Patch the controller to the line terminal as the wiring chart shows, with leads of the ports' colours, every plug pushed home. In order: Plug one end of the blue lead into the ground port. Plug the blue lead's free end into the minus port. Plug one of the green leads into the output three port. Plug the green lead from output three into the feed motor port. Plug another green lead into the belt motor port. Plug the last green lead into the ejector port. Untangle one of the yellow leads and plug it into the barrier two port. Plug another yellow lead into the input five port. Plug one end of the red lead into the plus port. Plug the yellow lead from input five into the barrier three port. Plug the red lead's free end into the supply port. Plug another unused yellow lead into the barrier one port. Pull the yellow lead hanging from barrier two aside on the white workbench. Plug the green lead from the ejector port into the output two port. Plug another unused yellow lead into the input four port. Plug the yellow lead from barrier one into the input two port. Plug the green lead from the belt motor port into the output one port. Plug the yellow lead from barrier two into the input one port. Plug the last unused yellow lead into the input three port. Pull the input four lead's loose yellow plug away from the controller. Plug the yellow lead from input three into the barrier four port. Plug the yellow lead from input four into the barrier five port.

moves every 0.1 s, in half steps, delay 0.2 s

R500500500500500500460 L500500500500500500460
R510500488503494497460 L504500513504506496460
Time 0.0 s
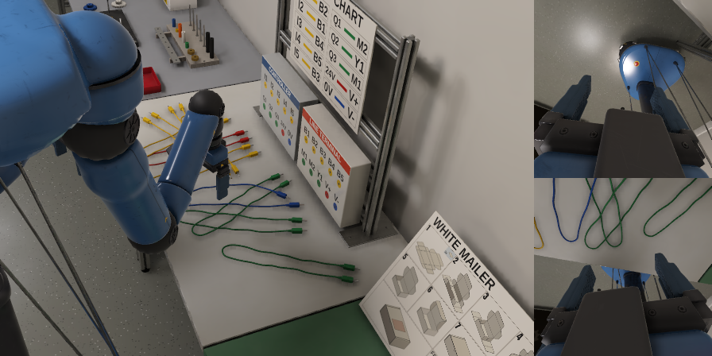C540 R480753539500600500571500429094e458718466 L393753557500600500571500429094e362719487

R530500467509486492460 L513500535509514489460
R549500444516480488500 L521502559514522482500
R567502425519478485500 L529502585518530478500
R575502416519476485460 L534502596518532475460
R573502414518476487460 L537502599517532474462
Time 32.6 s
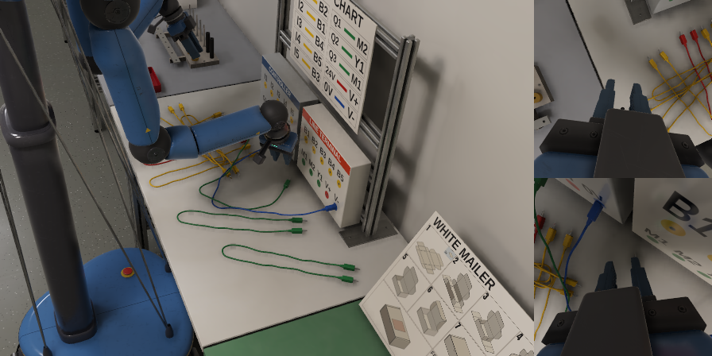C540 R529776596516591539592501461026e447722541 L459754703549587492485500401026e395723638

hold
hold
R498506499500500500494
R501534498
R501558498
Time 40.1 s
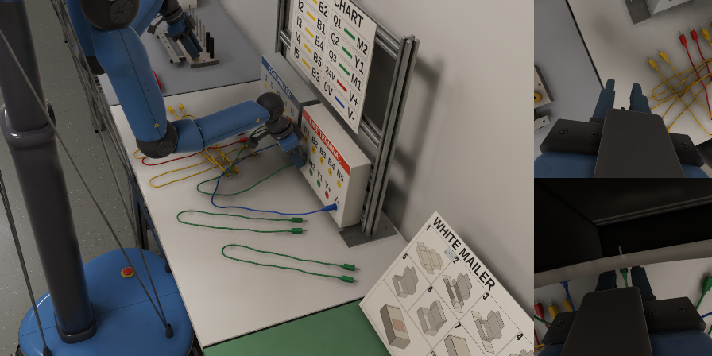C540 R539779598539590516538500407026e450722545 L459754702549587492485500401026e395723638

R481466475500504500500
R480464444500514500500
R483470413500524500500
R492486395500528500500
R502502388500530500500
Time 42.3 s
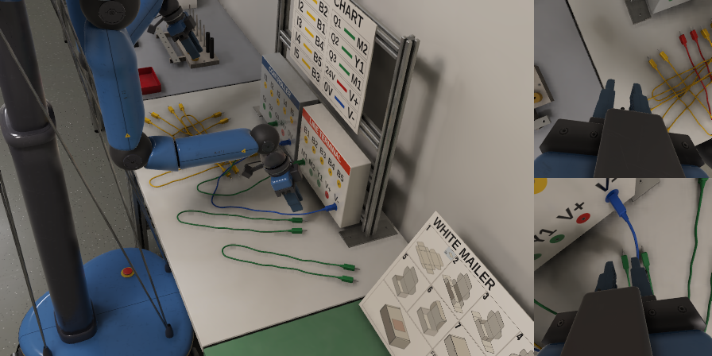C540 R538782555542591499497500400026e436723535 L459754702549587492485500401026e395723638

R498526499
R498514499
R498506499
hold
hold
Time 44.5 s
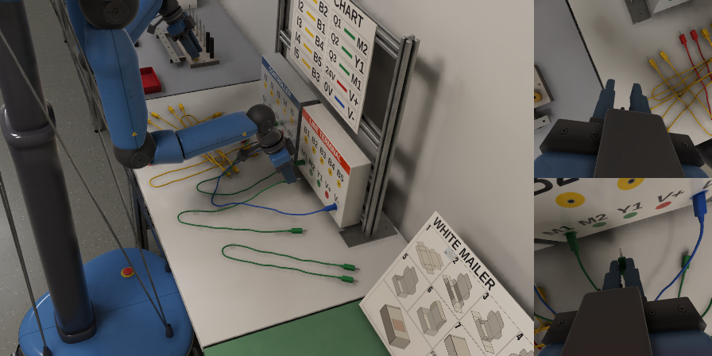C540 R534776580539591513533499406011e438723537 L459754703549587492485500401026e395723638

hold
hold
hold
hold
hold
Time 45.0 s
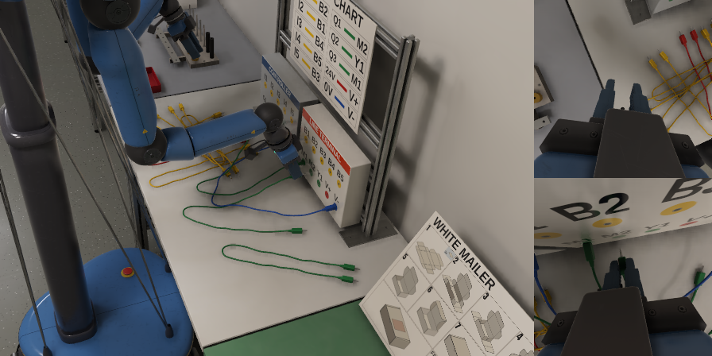C540 R538778584538591515538500408011e444723540 L459754702549587492485500401026e395723638

R505498503
R510498502
R510498502
R509498504
R509498504
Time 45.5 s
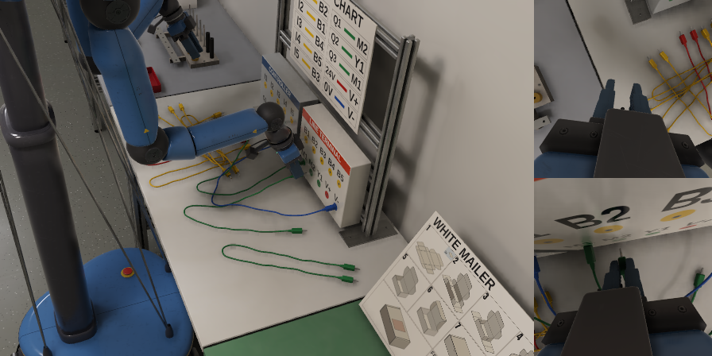C540 R539778585538591515538500408011e445723540 L459754703549587492485500401026e395723638

R509500504
R511500505
R511498505
R509498504
R511498505
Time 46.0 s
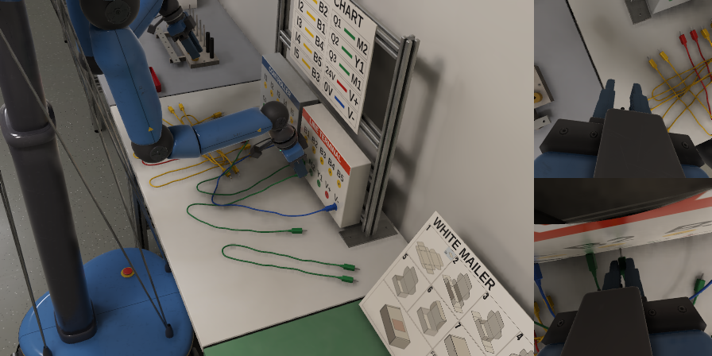C540 R542778586538591515538500408011e448722542 L459754703549587492485500401026e395723638

R513498506
R514498507
R514498507
R514498507
R518498508
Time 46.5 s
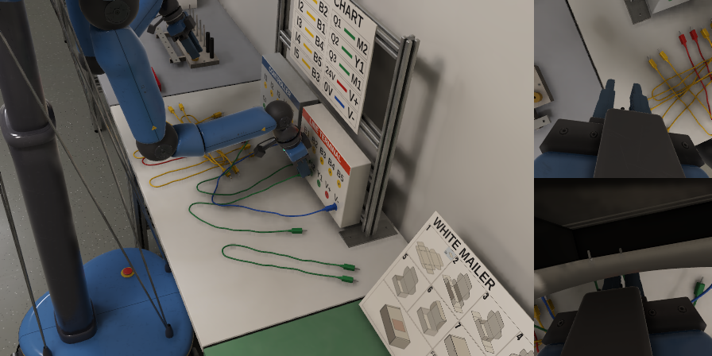C540 R544778587537592515538500407011e450722543 L459754702549587492485500401026e395723638

R522498510
hold
R516498508
hold
hold
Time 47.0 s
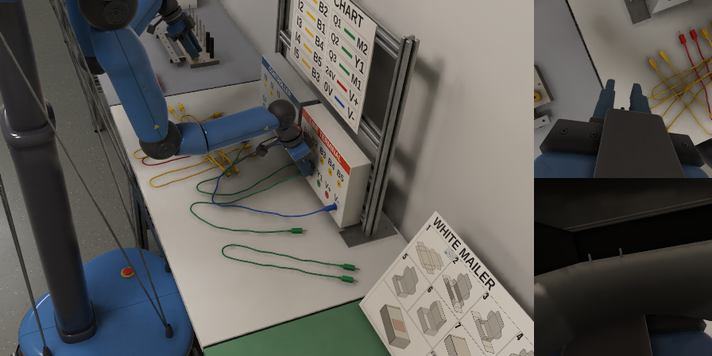C540 R545778587536592514538500407011e452721544 L459754702550587492485500401026e395723638

R507498503
R500498500
R497496501
hold
hold
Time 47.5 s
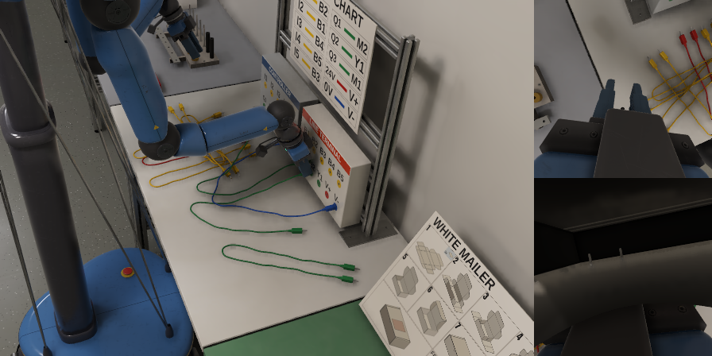C540 R545778587537592515538500407011e451721543 L460754703549587492485500401026e395723638

hold
R498498499500500500500
hold
hold
hold
R498498499
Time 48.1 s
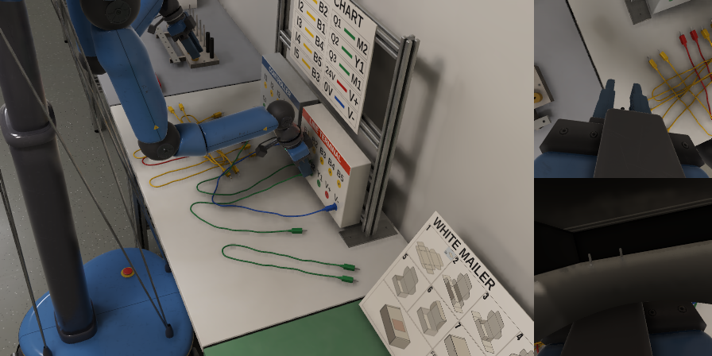C540 R545778587537592515538500407011e451721543 L460754703549587492485500401026e395723638

hold
hold
hold
R498498499500500500515
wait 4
R496490489500502500500
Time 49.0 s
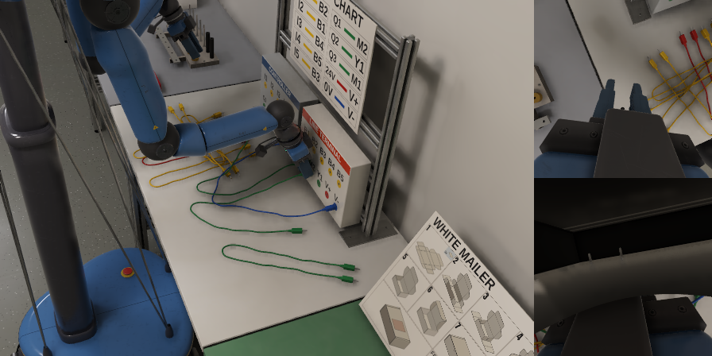C540 R545778587537592515538500407026e451722543 L459754702549587492485500401026e395723638

R488472474503506499500
R486464445503514499500
R492468413500520500500
R502480393500524500500
R511492388500524500500
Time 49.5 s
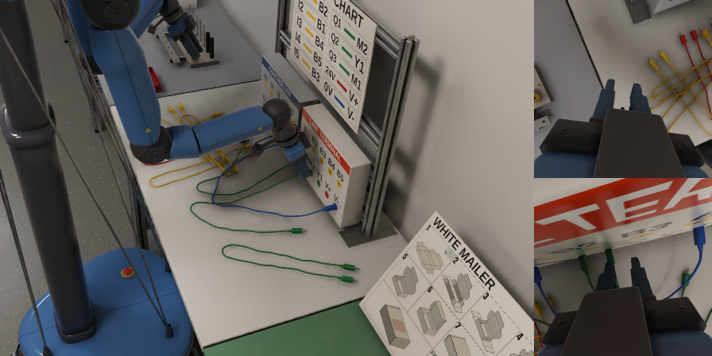C540 R543772578539591513531501405026e447722540 L459754703549587492485500401026e395723638

R517500389498522499500
R521504389498522499500
R525508390498524499500
R529510392498524499500
R537514393498524499500
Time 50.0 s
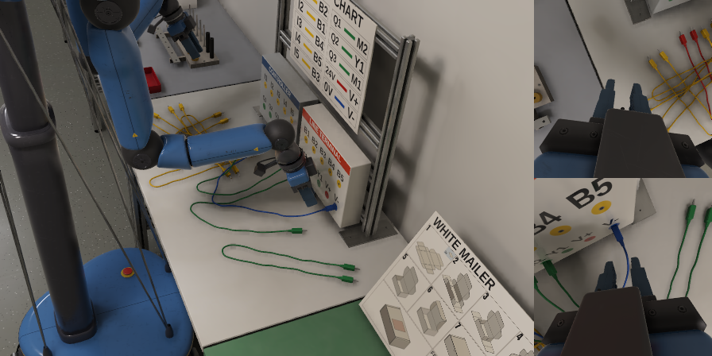C540 R546771547541591505509501400026e442723536 L459754703549587492485500401026e395723638

R545518395498524499500
R556522405498524499500
R568526417498526499500
R568526444500522500500
R559520477500516500500
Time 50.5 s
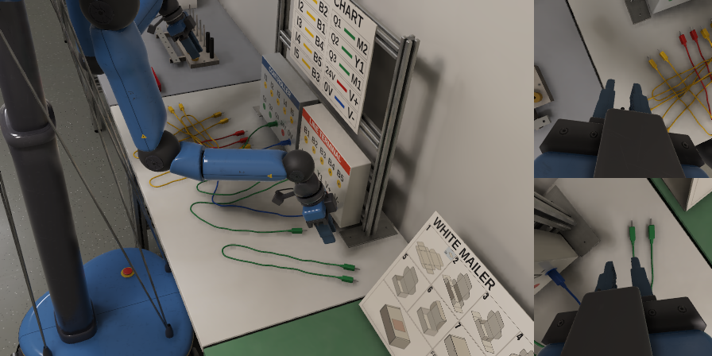C540 R558776519541591495486500401026e453722533 L459754702549587492485500401026e395723638

R539510496498508499500
R516502503
hold
R500498500
R501500498500502500494
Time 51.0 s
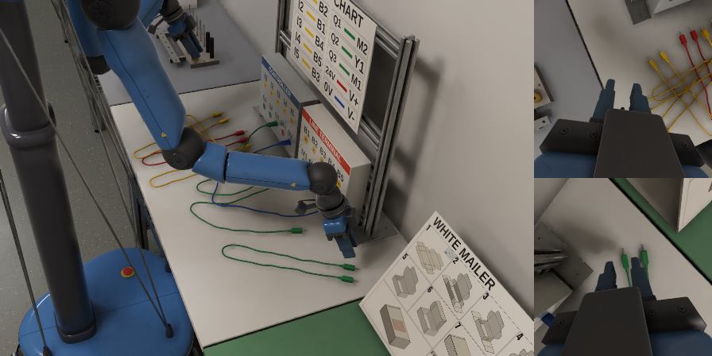C540 R569780514541591490477500403026e466717531 L460754703549587492485500401026e395723638

R503522499500500500500
R504552500500496500500
R502560501
R500546500
R500530500
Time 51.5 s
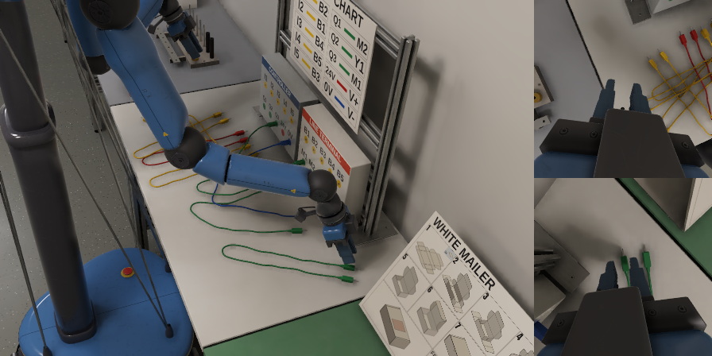C540 R570787514541591491478500402020e468717530 L459754702549587492485500401026e395723638

R500516500
R497508501
hold
R500500500
R500500500500498500480
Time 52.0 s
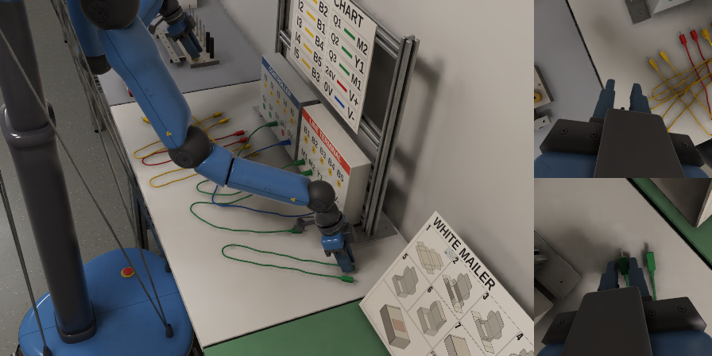C540 R570794514541591491478500402020e470716530 L459754702549587492485500401026e395723638

R500500500
hold
hold
hold
hold
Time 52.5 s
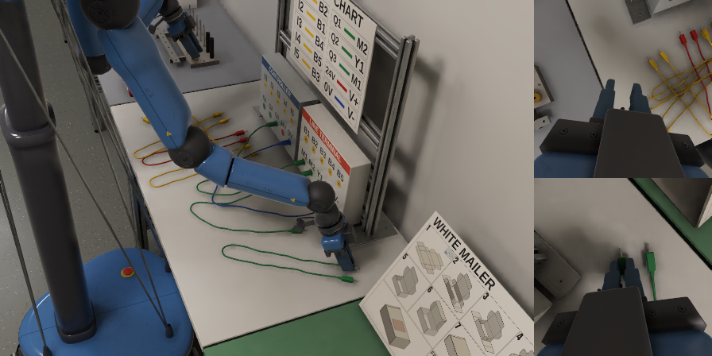C540 R570794514541591491479500402011e470716530 L459754702549587492485500401026e395723638

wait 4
R498498499
hold
hold
R499496502
R492474507500496500500
R481452517500492500500
R461442541500484500500
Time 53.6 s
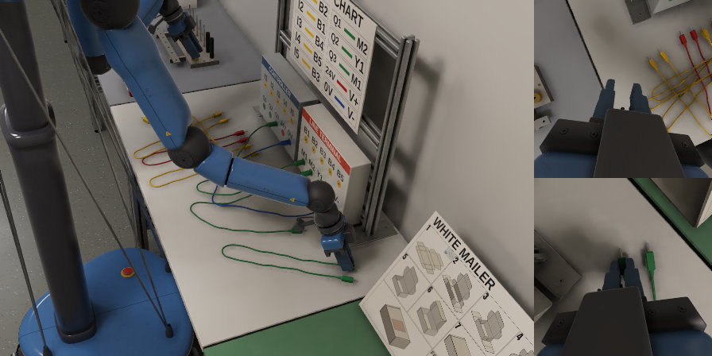C540 R569793514541591491479500402011e470716530 L459754702549587492485500401026e395723638

R441442565500476500500
R428452579500474500500
R427464585502474501500
R429476590501474503500
R432484594499472502500
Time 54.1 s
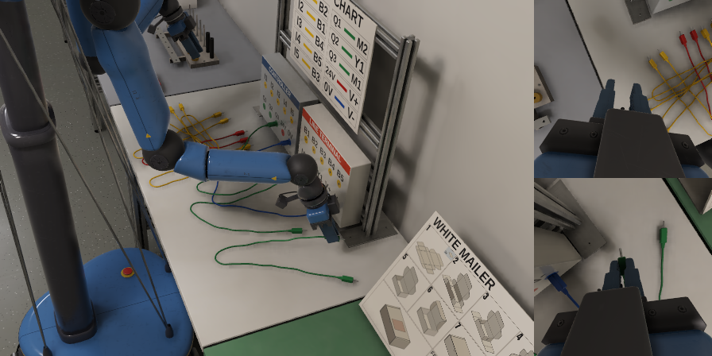C540 R557779528542591498495500400011e453722534 L459754702549587492485500401026e395723638

R435492600500472500500
R444498604502472501500
R464508609501470503500
R488516607501470503500
R517520581502476501500
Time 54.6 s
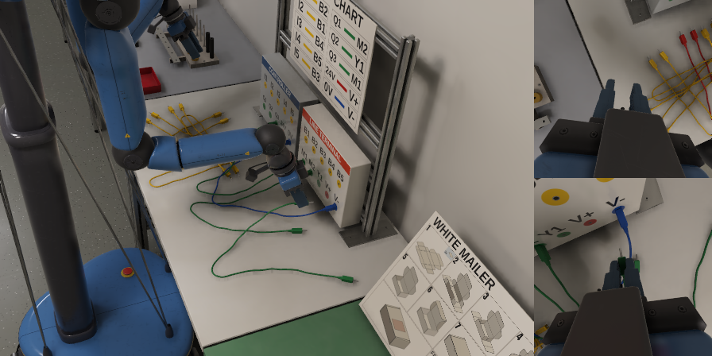C540 R539774554541591508521499402011e437723535 L459754702549587492485500401026e395723638

R533520548502486501500
R525512523
R508504506500498500500
hold
hold
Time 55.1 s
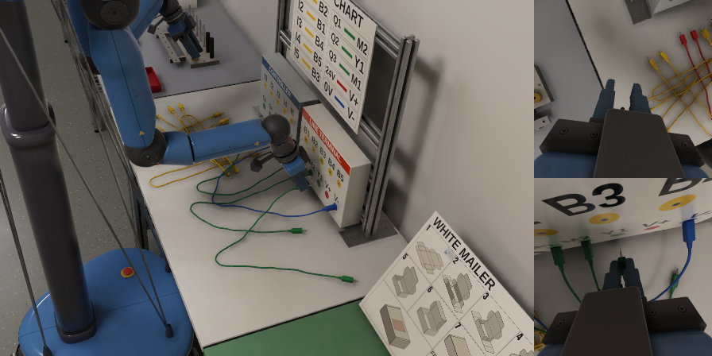C540 R542779573538591515538500407011e444723538 L460754703549587492485500401026e395723638

hold
hold
R504498502
R505496503
R507498503501500498500
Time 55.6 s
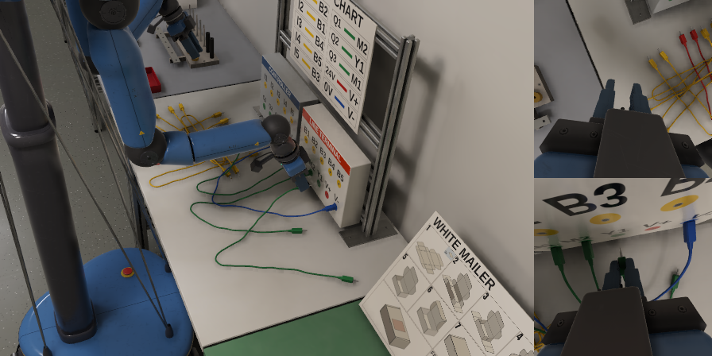C540 R542779573538591516538500408011e444723538 L459754703549587492485500401026e395723638

R509498504
R511498505
R511500505
R509500504
R510500502
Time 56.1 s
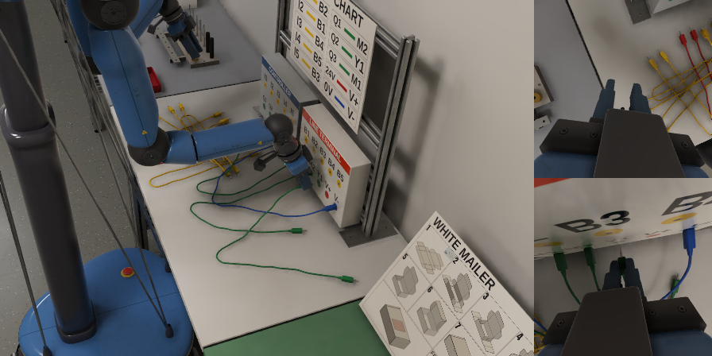C540 R544778574538591516538500408011e446723539 L459754702549587492485500401026e395723638

R512500503
R511498505
R511498505
R511498505
R513498506
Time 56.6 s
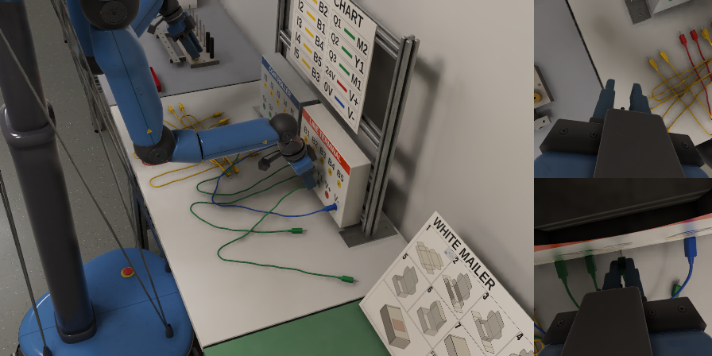C540 R547779575538591516538500407011e449722540 L459754702549587492485500401026e395723638

R514498507
R516498508
R518498508
R520498509
hold
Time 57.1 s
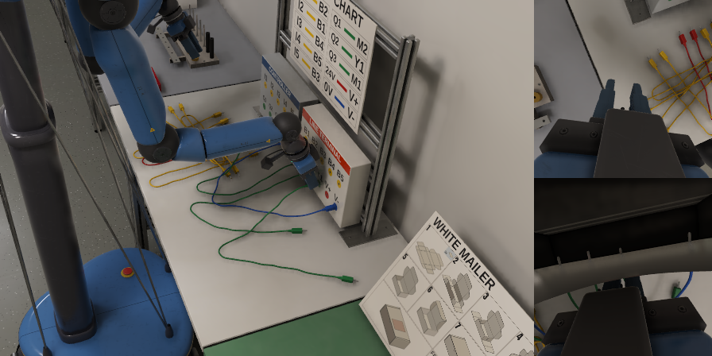C540 R549779575537592515538500407011e452722541 L459754702550587492485500401026e395723638

hold
R505498503
R498498499
R496496500
hold
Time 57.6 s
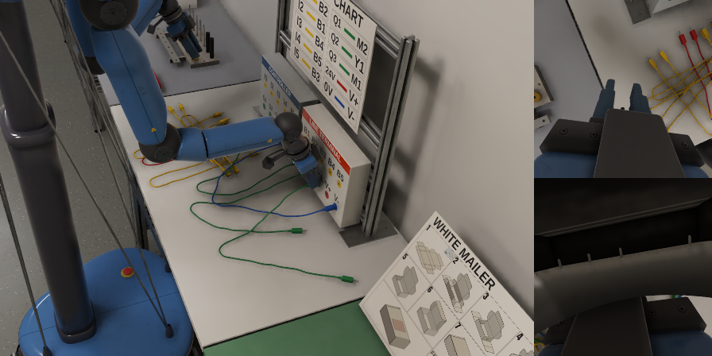C540 R549779576538591515538500407011e452721541 L459754702549587492485500401026e395723638

R497496501
hold
R498498499500500500500
hold
hold
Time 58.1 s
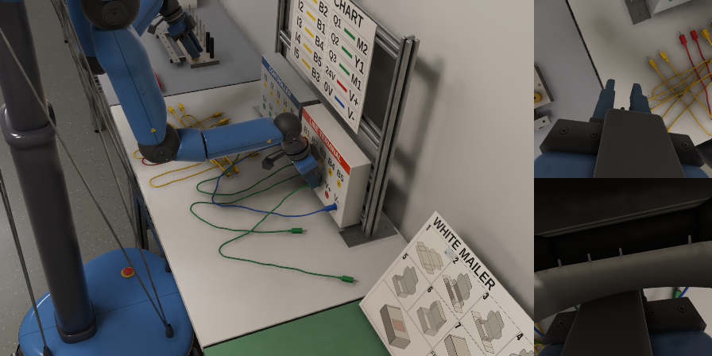C540 R549779576538591515538500407011e451722541 L459754703549587492485500401026e395723638

hold
R498498499
hold
hold
hold
R498498499500500500515
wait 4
R490490502500506500500
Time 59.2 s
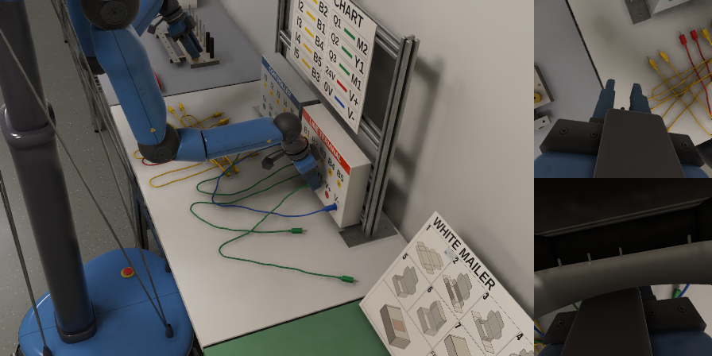C540 R549779576538591516538500407026e451722541 L459754702549587492485500401026e395723638

R472474507499516502500
R450468523500530504500
R430472545500546504474
R420484558499554506500
R420494566499554506500
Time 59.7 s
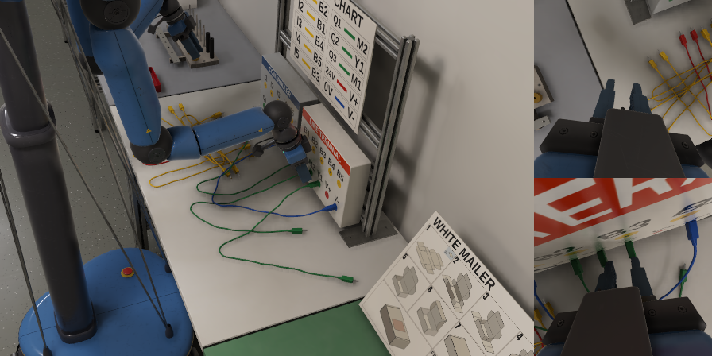C540 R541774579538592509521501402026e447722540 L460754702549587492485500401026e395723638

R422502572499552506500
R425508575501552507500
R427514576503552508500
R427516576504552506500
R426518578504552506500
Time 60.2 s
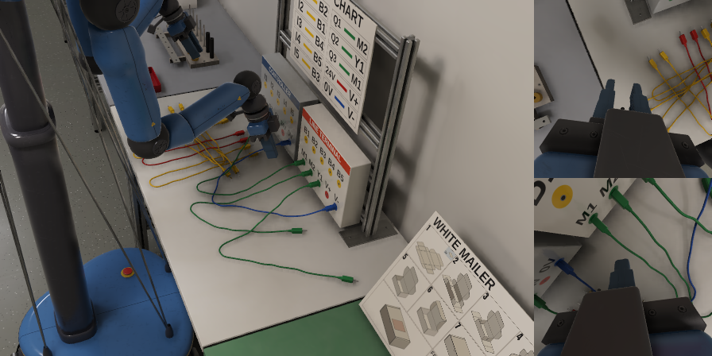C540 R519773598533594490470500405000e445722545 L459754703549587492485500401026e395723638

R426520578503552508500
R429526577506556507500
R433530572506558505500
R449528558505550504500
R467524538505538504500
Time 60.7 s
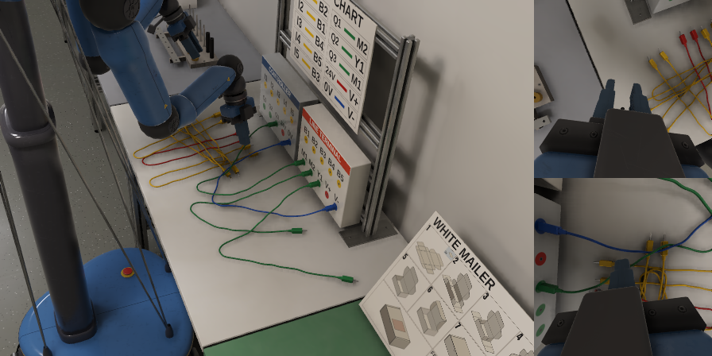C540 R499779620520596479427501432000e449719560 L459754703549587492485500401026e395723638

R483516517505524504500
R494506504
hold
R500500500
hold
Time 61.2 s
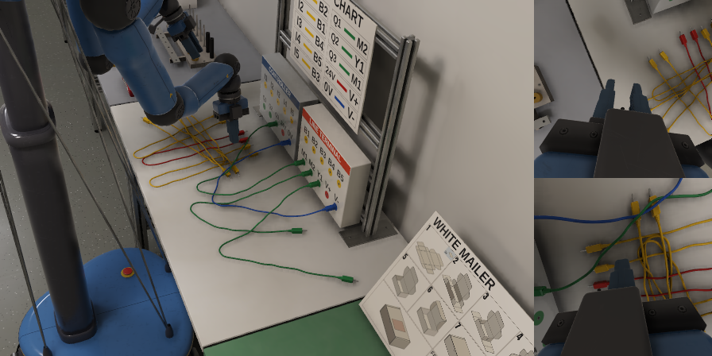C540 R493784627512597477412500453000e451715569 L459754703549587492485500401026e395723638

R503512495
R507532486
R510536474
R514526465
R519516456
